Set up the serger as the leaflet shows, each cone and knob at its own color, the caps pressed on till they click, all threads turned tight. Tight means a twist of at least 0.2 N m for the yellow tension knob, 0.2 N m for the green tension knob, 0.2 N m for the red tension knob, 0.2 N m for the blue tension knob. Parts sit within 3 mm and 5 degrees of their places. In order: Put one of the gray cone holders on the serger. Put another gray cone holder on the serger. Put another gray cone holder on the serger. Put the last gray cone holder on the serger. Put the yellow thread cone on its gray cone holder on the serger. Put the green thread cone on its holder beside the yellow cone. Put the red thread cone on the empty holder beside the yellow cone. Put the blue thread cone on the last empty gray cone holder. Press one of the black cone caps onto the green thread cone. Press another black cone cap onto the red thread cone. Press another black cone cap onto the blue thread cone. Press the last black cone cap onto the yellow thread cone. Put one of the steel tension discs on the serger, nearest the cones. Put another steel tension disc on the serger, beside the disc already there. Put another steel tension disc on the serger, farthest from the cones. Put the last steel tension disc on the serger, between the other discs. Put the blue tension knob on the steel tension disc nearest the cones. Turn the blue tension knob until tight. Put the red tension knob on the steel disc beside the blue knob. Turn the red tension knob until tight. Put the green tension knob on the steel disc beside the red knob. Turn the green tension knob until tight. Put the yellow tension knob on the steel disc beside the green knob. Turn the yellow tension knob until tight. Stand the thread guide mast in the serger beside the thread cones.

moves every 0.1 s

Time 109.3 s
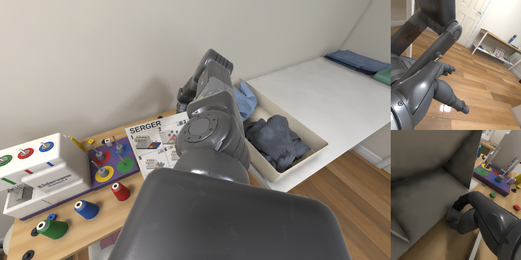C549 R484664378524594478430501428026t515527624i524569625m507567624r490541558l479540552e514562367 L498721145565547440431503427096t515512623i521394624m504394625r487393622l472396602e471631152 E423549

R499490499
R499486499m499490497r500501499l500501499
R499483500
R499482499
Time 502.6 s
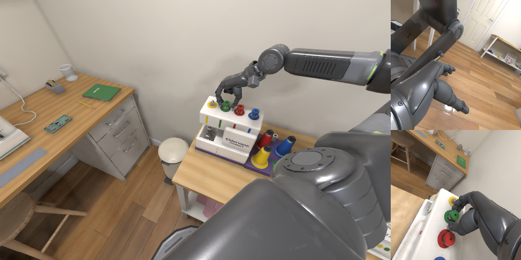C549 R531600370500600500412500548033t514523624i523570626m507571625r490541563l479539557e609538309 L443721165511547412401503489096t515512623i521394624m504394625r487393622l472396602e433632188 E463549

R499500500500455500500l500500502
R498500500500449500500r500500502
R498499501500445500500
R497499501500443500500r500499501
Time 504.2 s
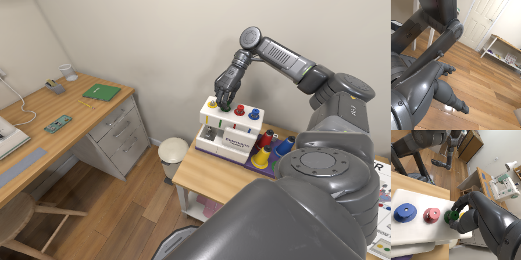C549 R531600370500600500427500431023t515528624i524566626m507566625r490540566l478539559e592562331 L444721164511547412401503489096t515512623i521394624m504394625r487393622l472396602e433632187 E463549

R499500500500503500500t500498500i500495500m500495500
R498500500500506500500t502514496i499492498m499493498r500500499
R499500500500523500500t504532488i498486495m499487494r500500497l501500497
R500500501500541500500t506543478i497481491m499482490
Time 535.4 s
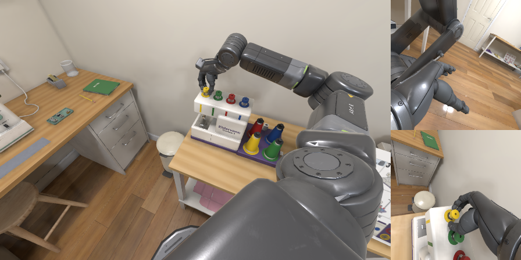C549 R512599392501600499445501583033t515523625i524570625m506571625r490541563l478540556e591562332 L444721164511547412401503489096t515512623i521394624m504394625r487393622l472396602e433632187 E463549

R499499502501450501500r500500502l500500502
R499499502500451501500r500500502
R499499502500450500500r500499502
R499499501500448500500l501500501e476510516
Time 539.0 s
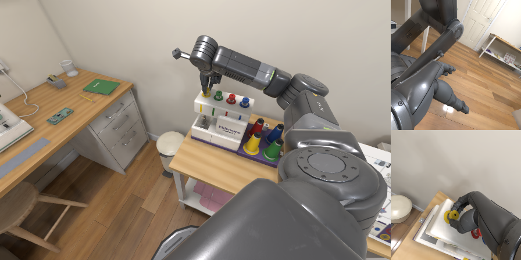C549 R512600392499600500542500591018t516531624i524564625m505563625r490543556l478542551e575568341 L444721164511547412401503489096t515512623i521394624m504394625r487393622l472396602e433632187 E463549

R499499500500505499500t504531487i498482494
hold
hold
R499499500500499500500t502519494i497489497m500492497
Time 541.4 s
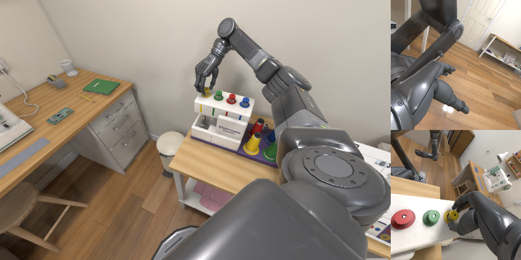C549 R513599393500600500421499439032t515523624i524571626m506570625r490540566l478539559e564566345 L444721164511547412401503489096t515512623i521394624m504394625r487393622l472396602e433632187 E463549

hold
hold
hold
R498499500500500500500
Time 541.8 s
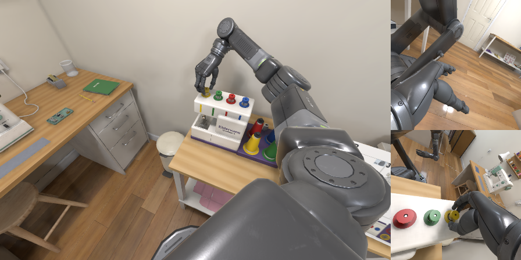C549 R512599393500600500421500439032t515523624i524571626m506570625r490540566l478539559e563565345 L444721164511547412401503489096t515512623i521394624m504394625r487393622l472396602e433632187 E463549

Rt500504500i500494500m500496500
R498499500500501500500
R499500500500503500500t500504500i500494499m500496500
R499500499500503500500t500504500i500499499m500496500
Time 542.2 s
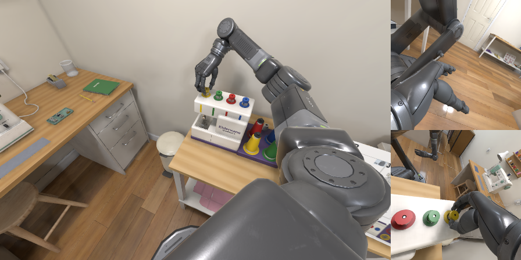C549 R512600393500600500420500440024t515527624i524565625m506566625r490540566l478539559e564566345 L444721164511547412401503489096t515512623i521394624m504394625r487393622l472396602e433632187 E463549

R500500499500503500500i500499500m500496500
R500499500500503500500t500499500m500501500
R500499500500512500500t501514496i499492498m500494497r500500499l501500499
R499500500500530499500t504530488i498484494m499486493r500500497l501500497e534500486
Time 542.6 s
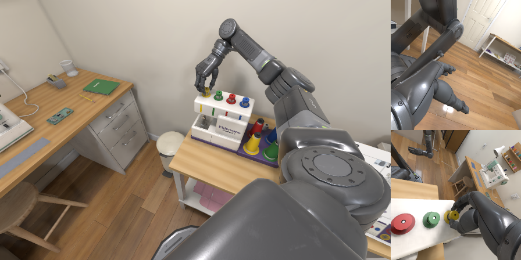C549 R512600393500600500413500450020t515529624i524564625m506565625r490540566l479539559e566566344 L444721164511547412401503489096t515512623i521394624m504394625r487393622l472396602e433632187 E463549

R500500500501546500500t504533486i497483494m499484493
R500499499501554500500r500500497l501500497
R500499499500555501500t505534484i497481493m500483493r500500497l500500498
R499499500500553501500t505538481i497479491m500481491l500500498
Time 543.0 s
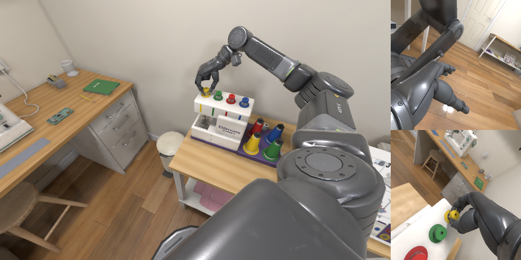C549 R512600393500600500402500518018t515531623i525564625m506564625r491540561l479540555e584564336 L444721164511547412401503489096t515512623i521394624m504394625r487393622l472396602e433632187 E463549

R499499500500551500500t505537481r500500497l500500498
R498499499501549500500t505536482i496480492l500501498
R498499499501549500500t506535483i496481493m498481491r499500497l500501498
R498499500500550500500t506534484i496482493m498482492r499501498l500501498
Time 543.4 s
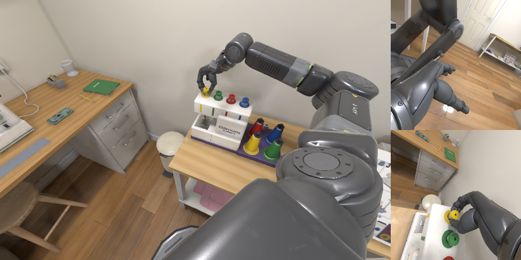C549 R512600392500600500434500575018t514531623i525564625m507564625r490540558l479540553e592561331 L444721164511547412401503489096t515512623i521394624m504394625r487393622l472396602e433632187 E463549

R498499500500552500500t506531486i496483494m498483493
R498499500500553500500t505530487i497483494m499484493r500501499l500501499
R499499500500555500500i497483494r500501499l500501499e471510519
R499499501500556500500t504529487
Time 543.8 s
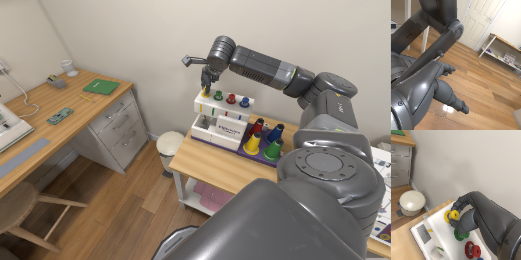C549 R512600392500600500499500600018t515531623i525564625m506564625r490541557l478542551e586564335 L444721164511547412401503489096t515512623i521394624m504394625r487393622l472396602e433632187 E463549

R499499501500555500500t504527489i497485495m499486494r500501499
R499499500500539500500t502521493i497488496m499490496r500501499
R499499500500519499500t503524491i497487495m499488495
R500499500500505499500r500502499
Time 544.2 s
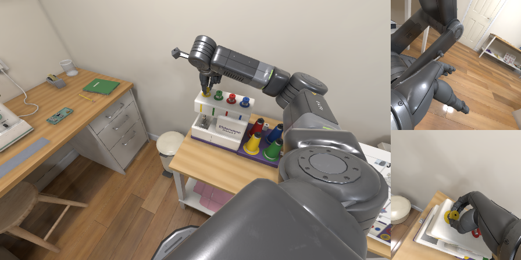C549 R512600392500600500542500591019t515530624i523564625m505564625r490542556l478542551e574568341 L444721164511547412401503489096t515512623i521394624m504394625r487393622l472396602e433632186 E463549

Rt503522492i498488496m500490496
Rt503526490i498486496m500488495
Rt502517494i499491497m500492497
R499499500500498500500t500503499i500498499m500499499r500499500
R499499500500497500500t500499500i500501500m500501500
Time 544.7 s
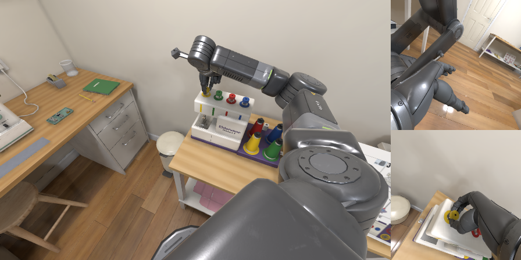C549 R512600392500600500542500591020t515529624i524564625m505564625r490543556l478542551e573568341 L444721164511547412401503489096t515512623i521394624m504394625r487393622l472396602e433632186 E463549

R499499499500497500500t500499500i499502500m500502500
R499499499500490500500t500499500i499502500m500502500
R499499500499472500500t500498500i500502500m500502500
R500499500499454500500t500496500i500503500m500504500
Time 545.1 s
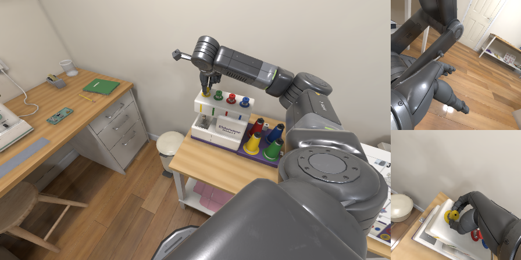C549 R512600392500600500527500596025t515527624i523567625m505567625r490542556l478542551e578567339 L444721164511547412401503489096t515512623i521394624m504394625r487393622l472396602e433632186 E463549

R501499499500445500500t500497500i500502500
R501499499500445501500t500497500m500502500r500499502l500498504
R500499500500446501500i500501500r500498506l500499503
R499499501500448501500m501500500r500499505l501498506
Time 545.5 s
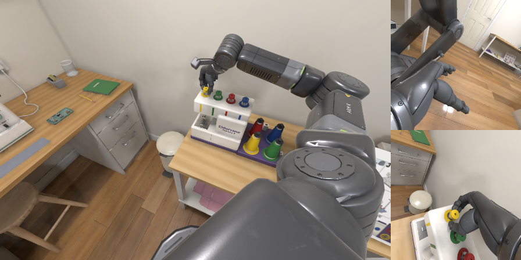C549 R512600392501600499455501590031t515524624i524570625m505570625r490541558l478540554e590562332 L443721164511547412401502489096t515512623i521394624m504394625r487393622l472396602e433632187 E463549

R498499501500450501500
R499499502500451501500r500500502l501499504e498498502
R499499502500450501500r500500502l500500502
R499499502501448500500l500500502
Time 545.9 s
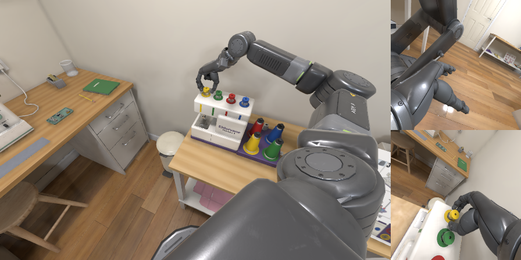C549 R513599393500600500410501543031t515523624i524570625m506570625r490541563l479539558e590561332 L444721164511547412401503489096t515512623i521394624m504394625r487393622l472396602e433632186 E463549

R497500500500446500500r500500502
R497499501500445500500
R497499501500444500500r500500502
R498499501500444500500
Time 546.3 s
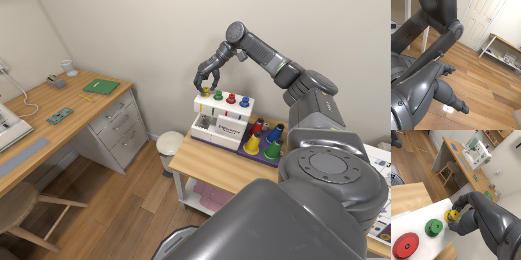C549 R512599393500600500404500471031t515523624i524570625m506570625r490541565l479539560e575566341 L444721164511547412401503489096t515512623i521394624m504394625r487393622l472396602e433632186 E463549

R498499499500459500500
R499499499500479499500r500499501
hold
hold
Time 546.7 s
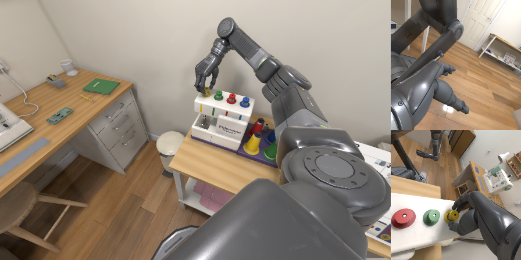C549 R513599393500600500421500438031t515523624i524570625m506570625r490540566l479539560e564565345 L444721164511547412401503489096t515512623i521394624m504394625r487393622l472396602e433632186 E463549

hold
hold
hold
R498500500
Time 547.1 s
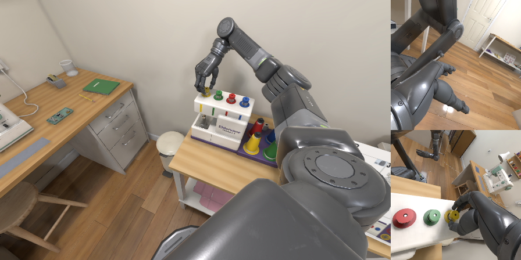C549 R512599393500600500421500438031t515523624i524570625m506570625r490540566l479539560e563565345 L444721164511547412401503489096t515512623i521394624m504394625r487393622l472396602e433632186 E463549

hold
hold
hold
R499499499500501500500t500502500i500497500m500497500
R499499499500502500500t500508500i500496500m500496500
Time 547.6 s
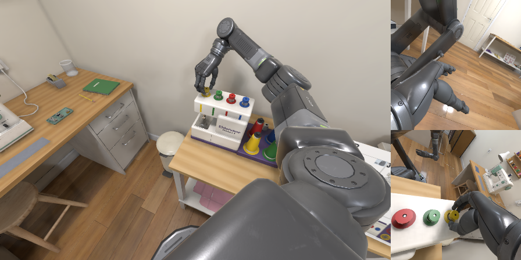C549 R512600393500600500421500439029t515525624i524569625m506568625r490540566l479539560e564565345 L444721164511547412401503489096t515512623i521394624m504394625r487393622l472396602e433632186 E463549

R499499499500503500500t500508500i500496500m500496500
R499499499500503500500t500502500i500496500m500496500
R499499499500503500500t500497500i500495500m500496500
R499499499500506500500t501506498i500497499m500497499
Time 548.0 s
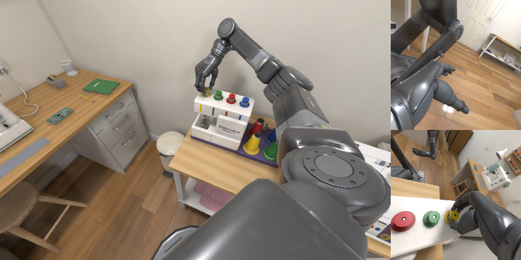C549 R512599393500600500418500442023t515527624i524564626m506565625r490540566l479539560e565565345 L444721164511547412401503489096t515512623i521394624m504394625r487393622l472396602e433632186 E463549

R500500500500522500500t503525492i499491497m499491496r500500498l500500498
R501500500500541500500t505538484i497483493m499484492r500500497e544499482
R500499499501552500500t505540481i497480492m499481491l501500497
R500499499501555500500i497478491m499480490r500500497
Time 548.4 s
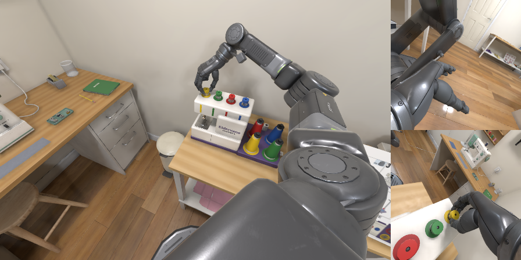C549 R512600393501600500400501493018t515531623i524564625m506564625r491540563l479539557e578566339 L444721164511547412401503489096t515512623i521394624m504394625r487393622l472396602e433632187 E463549

R499499499500553500500r500500497l501501497
R498499499500551501500r500500497
R498499499501549501500t507535483i494480492m501482492r500500497l500500498
R498499499501549500500t507533485i494482493m502484493r500500497l500500498
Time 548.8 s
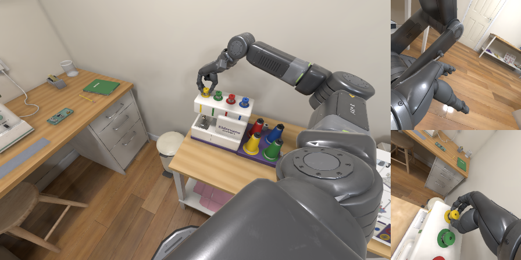C549 R512600392500600500418500557017t513532623i524564625m504563624r491540560l479540554e591562331 L443721164511547412401503489096t515512623i521394624m504394625r487393622l472396602e433632188 E463549

R498499499500549500500t507531486i495483493m502485493l500500498
R498499500500551500500t507530487i497483493m501485493r499501498l500501498
R498499500500553500500t506528489i497483495m500486494
R498499500500554500500t505527489l500501499e475510517
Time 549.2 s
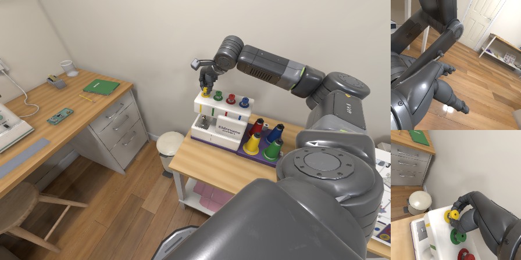C549 R512600392500600500473500596018t514531624i524565625m506563625r490540557l479541552e590562332 L443721164511547412401503489096t515512623i521394624m504394625r487393622l472396602e433632188 E463549

R498499500500556500500i497483494m500487494r500501499l500501499
R498500500500556500500t505526490i497484494
R498499500500547500500t504525491m500488495r500502499
R498499500499528499500i497485494m500489495
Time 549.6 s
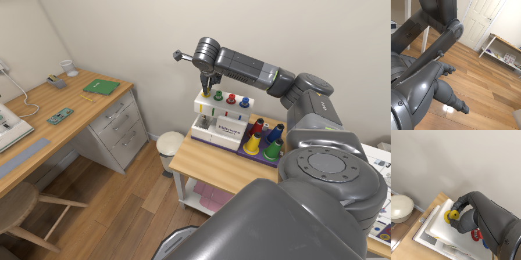C549 R512600392499600501538499593018t514531624i524564625m506563625r490542556l478542551e577567340 L444721164511547412401503489096t515512623i521394624m504394625r487393622l472396602e433632187 E463549

Rt505525490i497485495
Rt506526490
Rt506528488i497484494m500487494
Rt504524491i498486495m500489495
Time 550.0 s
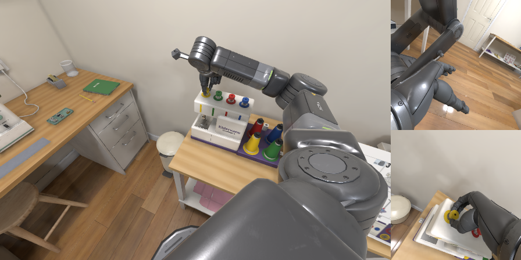C549 R512600392500600500542500591018t515531624i524564625m506563624r490542556l478542551e573568341 L444721164511547412401503489096t515512623i521394624m504394625r487393622l472396602e433632187 E463549

R499499500500499500500t501509497i499495498m500496498
R498499500500498500500t499499500i499500500m500501500
R498499500500497500500t499499500i499501500m500501500
R498499500500495500500t500498500i500501500m500502500
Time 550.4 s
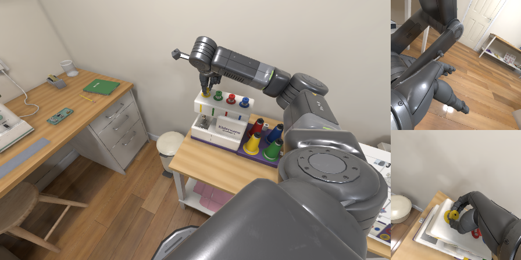C549 R512600392500600500539500592022t514529624i524566625m506565625r490542556l478542551e574568341 L444721164511547412401503489096t515512623i521394624m504394625r487393622l472396602e433632187 E463549

R499499499500478500500t500498500i500502500m500502500
R500500499500459499500t500495500i500505500m500504500r500500501l500500501
R501499499500446499500m501505500r500500503l500500503
R501499500500443500500t501497500i500502500m501504500r500499503l500499503
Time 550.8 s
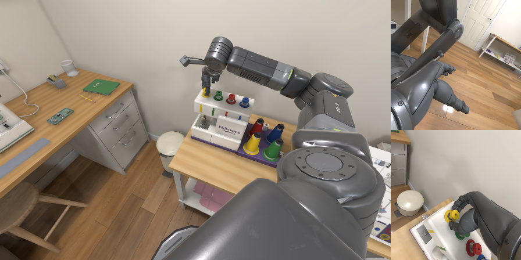C549 R512600392501600500486500599031t514524624i524571625m506570625r490542558l478541553e584565336 L444721164511547412401503489096t515512623i521394624m504394625r487393622l472396602e433632187 E463549

R500499500500444501500m501501500r500498507l501498505
R500499501500447501500l500499503
R499499501500450501500r500500504l500500503
R499499502500450500500r500500502l500500502e499499501
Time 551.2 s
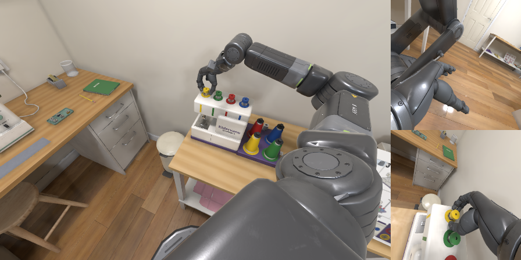C549 R512600392501600500425501566032t515524624i524570625m507570625r490541564l478540557e592561331 L444721164511547412401503489096t515512623i521394624m504394625r487393622l472396602e433632187 E463549

R499499502500450500500r500500502
R499499502500449500500
R498500501500446500500l500500501
R498499501500443501500
